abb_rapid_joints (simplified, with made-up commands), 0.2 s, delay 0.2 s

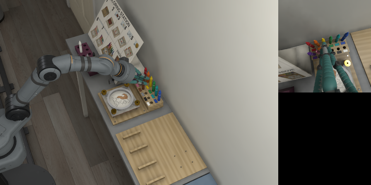R joints -35 44 32 77 6 33 -58, 802 34 961, 69 2 -72, 38 -86 34, 17. Torso joints 612. Base. Camera 299 -895 2295, 27 53 -81, 91 -41 4
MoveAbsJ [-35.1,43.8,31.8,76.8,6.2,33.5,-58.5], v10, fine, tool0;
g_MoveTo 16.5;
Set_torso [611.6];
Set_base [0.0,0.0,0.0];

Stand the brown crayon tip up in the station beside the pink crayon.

MoveAbsJ [-35.0,43.7,31.8,76.6,6.1,33.6,-58.4], v10, fine, tool0;
g_MoveTo 31.5;
